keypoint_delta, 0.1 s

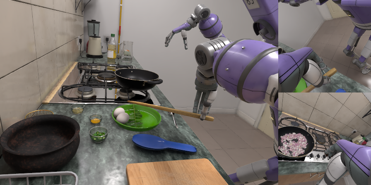R 230 91 1077, 0 100 0, -93 0 36, 96, tips 15 -12 123, 21 106 124, 4 106 125, -13 107 122. L 239 253 521, -5 99 -11, -41 -12 -91, 7, tips 15 -33 125, 22 -55 126, 4 -55 125, -13 -55 122. Camera 1252, 4 35 94, 99 -10 0

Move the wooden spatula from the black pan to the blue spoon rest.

R500500499500500501500499501 L514515468515505525504499514t501477492i499512495m501510495r500502499
